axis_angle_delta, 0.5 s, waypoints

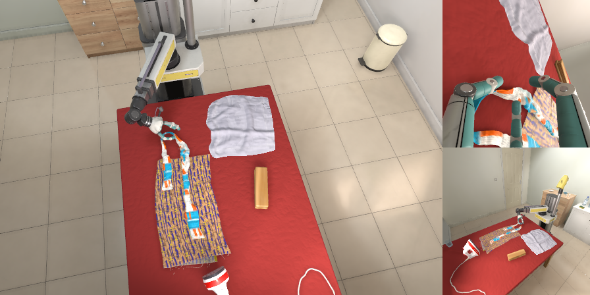R 545 -25 69, 19 79 -58, 90 9 42, 52, tips 0 -34 147, 29 17 147, -29 17 146. Camera 1444 39 1603, -44 10 -89, 20 98 1

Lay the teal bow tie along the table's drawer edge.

position: -2.9 -3.3 0.0; rotation: 0.04 0.19 0.98 6.2; gripper: 5.2; thumb: 0.0 -0.1 0.0; index: 0.0 0.1 0.0; middle: -0.1 0.0 0.1
